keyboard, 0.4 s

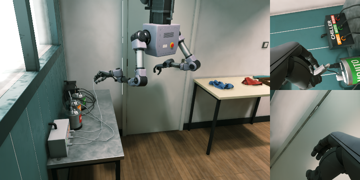R 264 677 2162, -21 95 24, -71 -32 63, 34, tips 15 22 124, 23 72 125, 5 71 125, -11 40 66, -27 37 60. L -340 629 1711, -67 45 -60, 73 21 -65, 10, tips 15 -34 124, 22 -61 125, 5 -57 125, -12 -43 56, -28 -40 50. Base. Camera 878, 1 38 92, 100 -3 0

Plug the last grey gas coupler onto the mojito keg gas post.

R> x1 L> a4 r1 s26 k12 e8 j6 x10
